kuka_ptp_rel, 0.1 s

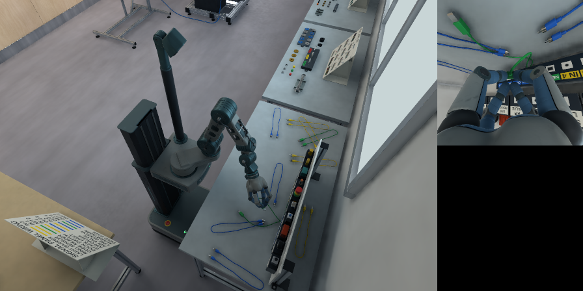R joints -47 46 9 147 26 -12 -10, 542 -20 117, 55 -42 -72, 83 25 49, 12, tips 0 -20 157, 21 0 157, 0 12 154, -12 0 154. Torso joints 580. Base. Camera 589 -611 1385, -27 53 -81, 90 44 -1

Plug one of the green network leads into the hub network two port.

PTP_REL {A1 -0.65, A2 4.79, A3 0.32, A4 0.10, A5 -5.42, A6 -2.96, A7 -7.47}
GRIP(0.0)
SET_torso({t1 -1.1})
